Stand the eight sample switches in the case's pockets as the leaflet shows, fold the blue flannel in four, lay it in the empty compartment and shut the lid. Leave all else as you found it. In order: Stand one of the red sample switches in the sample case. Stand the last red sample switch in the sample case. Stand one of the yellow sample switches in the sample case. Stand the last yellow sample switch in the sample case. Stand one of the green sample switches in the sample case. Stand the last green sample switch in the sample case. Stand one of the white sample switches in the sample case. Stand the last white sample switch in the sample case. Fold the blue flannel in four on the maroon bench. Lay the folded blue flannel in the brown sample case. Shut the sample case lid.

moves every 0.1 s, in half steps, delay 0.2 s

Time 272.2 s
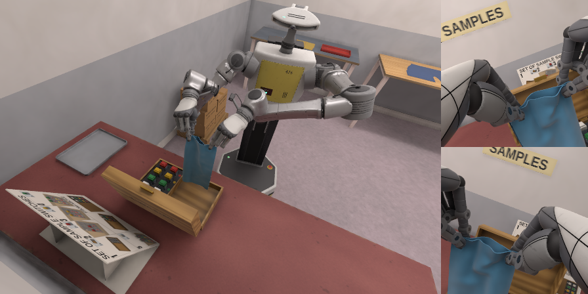C545 R484629389514585449461457418000t518548634i517561637m507548568r489546560e472671482 L505630379452585478539543582000t517456635i518442636m507451568r489453560e627584400

R501496502t505540476 Lt507453472
Rt505540476 Lt507453472
Rt505540476 Lt507453472
R503498503t505540476 Lt507453472
Rt505540476 Lt507453472
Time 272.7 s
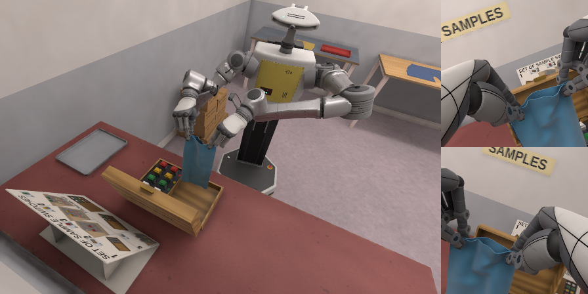C545 R483629389514585449461457418000t518548634i517561637m507548568r489546560e472671482 L505630379452585478539542582000t517456635i518442636m507451568r489453560e627584400

Rt505540476 Lt507453472
Rt505540476 Lt507453472
R503498501t505540476 Lt507453472
Rt505540476 Lt507453472
R503498501502500499500t505540476 Lt507453472
Rt505540476 Lt507453472
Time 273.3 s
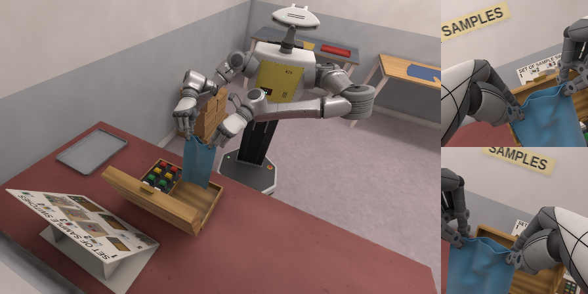C545 R483629389514585449461457418000t518548634i517561637m507548568r489546560e472671482 L505630379452585478539542582000t517456635i518442636m507451568r489453560e627584400

Rt505540476 Lt507453472
Rt505540476 Lt507453472
Rt505540476 Lt507453472
Rt505540476 Lt507453472
Rt505540476 Lt507453472
Rt505540476 Lt507453472
Rt505540476 Lt507453472
Rt505540476 Lt507453472
Rt505540476 Lt507453472
Rt505540476 Lt507453472
Rt505540476 Lt507453472
Rt505540476 Lt507453472
Rt505540476 Lt507453472
Rt505540476 Lt507453472
Rt505540476 Lt507453472
Rt505540476 Lt507453472
R509502505498504501500t505540476 L507502501500502500500t507453472
R519516510498510501500t505540476 L513514501500510500500t507453472
R526528511499514503500t505540476 L519524499500514500500t507453472
R530534510501516502500t505540476 L521528498500516500500t507453472
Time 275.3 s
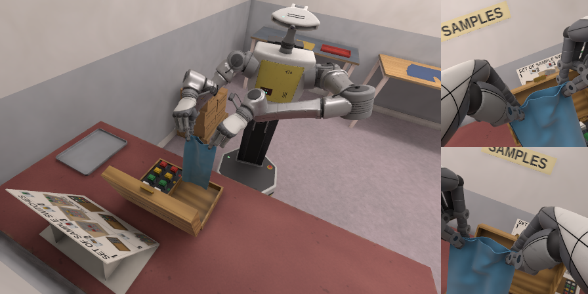C545 R484630390513585449459458419000t518548634i517561637m507548568r489546560e474673482 L505630379452585479540542581000t517456635i518442636m507451568r489453560e629585399

R521538504500512500500t505540476 L516534496501512502500t507453472
R509546496500506500500t505540476 L506542493t507453472e506538493
R494550485500500500500t505540476 L497550486t507453472
R484550472500496500500t505540476 L488550477500498500500t507453472
R480550461500494500500t505540476 L483552464500494500500t507453473
